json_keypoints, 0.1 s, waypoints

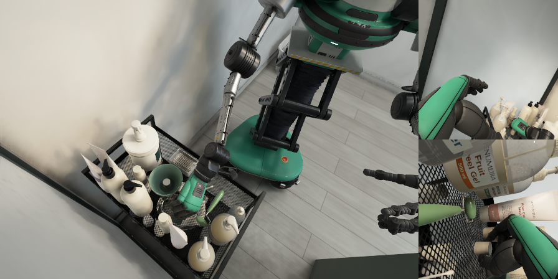R 684 -365 725, 27 -56 -78, 96 24 16, 10, tips 15 29 124, 16 65 125, 6 44 72, -10 40 64, -21 39 58. L 594 49 1016, 2 -93 -37, -94 12 -33, 96, tips 15 12 123, 21 -106 124, 4 -106 125, -13 -107 122, -28 -104 102. Camera 828 -287 1382, -54 -7 -84, -27 96 10
{"right": {"points": [651.5, -297.3, 818.8, 669.3, -368.2, 722.4, 698.3, -360.9, 727.2], "thumb": [15.4, 28.9, 124.0], "index": [15.5, 64.8, 125.1], "middle": [6.2, 43.6, 71.5], "ring": [-9.8, 40.2, 63.7], "little": [-20.9, 39.0, 57.8]}, "left": {"points": [591.5, 160.6, 1060.5, 539.4, 56.1, 996.3, 648.0, 42.7, 1034.7], "thumb": [15.0, 12.0, 123.1], "index": [21.1, -105.6, 124.2], "middle": [4.0, -106.2, 125.3], "ring": [-12.6, -106.9, 121.5], "little": [-28.1, -104.4, 102.2]}}

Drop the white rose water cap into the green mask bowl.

{"right": {"points": [651.0, -294.4, 847.1, 673.2, -363.6, 751.1, 692.4, -358.8, 754.2], "thumb": [15.9, 35.6, 122.7], "index": [16.2, 58.7, 123.8], "middle": [6.2, 43.7, 66.7], "ring": [-9.8, 40.2, 60.7], "little": [-20.9, 39.6, 54.9]}, "left": {"points": [591.9, 160.8, 1060.0, 539.8, 56.3, 995.8, 648.4, 42.8, 1034.2]}}
